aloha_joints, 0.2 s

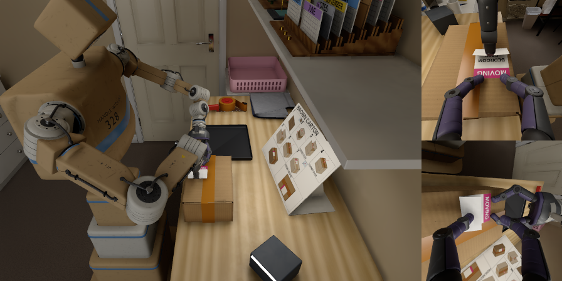R joints 66 27 -77 101 -57 -5 64, 366 -7 166, 1 66 -75, 0 75 66, 48, tips 0 -42 148, 0 23 146. L joints 47 32 -60 94 -58 0 131, 366 42 128, 0 -77 -64, -100 0 0, 29, tips 0 23 146, 0 -22 146. Torso joints 578. Base. Camera 441 -808 872, -2 80 -60, 100 1 -2
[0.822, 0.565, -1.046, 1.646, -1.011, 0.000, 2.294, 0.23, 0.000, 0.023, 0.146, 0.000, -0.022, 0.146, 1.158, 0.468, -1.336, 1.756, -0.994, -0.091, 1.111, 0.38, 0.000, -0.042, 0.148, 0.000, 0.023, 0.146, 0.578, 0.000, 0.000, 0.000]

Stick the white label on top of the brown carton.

[0.819, 0.559, -1.051, 1.642, -1.006, -0.006, 2.288, 0.24, 0.000, 0.024, 0.147, 0.000, -0.023, 0.147, 1.123, 0.411, -1.355, 1.695, -0.946, -0.115, 1.070, 0.23, 0.000, -0.022, 0.145, 0.000, 0.023, 0.146, 0.578, 0.000, 0.000, 0.000]
